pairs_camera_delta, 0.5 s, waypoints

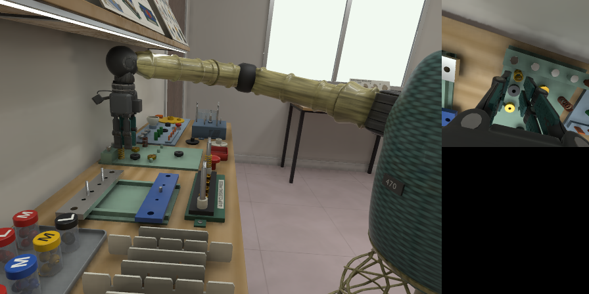R -291 -18 811, -7 95 30, 1 -30 95, 27. Base. Camera 315, 7 -95 -30

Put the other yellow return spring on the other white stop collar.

position x=-1 y=+15 z=+6 rotation rx=+0.1 ry=-0.1 rz=+0.2
